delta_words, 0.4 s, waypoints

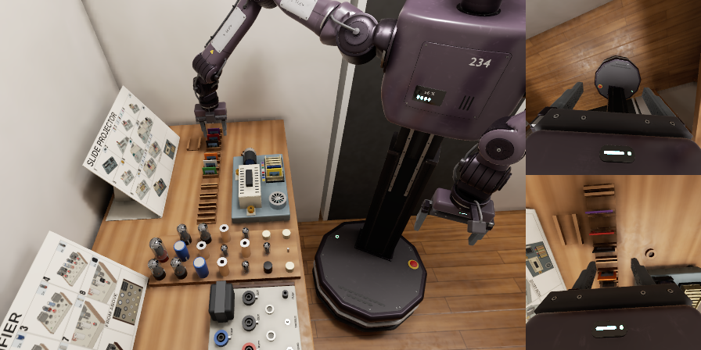R -216 759 950, 0 100 0, 100 0 6, 64. L 410 667 424, 0 100 0, -93 0 37, 110. Base. Camera 864, -3 73 69, 100 4 0

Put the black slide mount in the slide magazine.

R left 20 down 26 away 16 tipaway 0 L near 1 B500500500
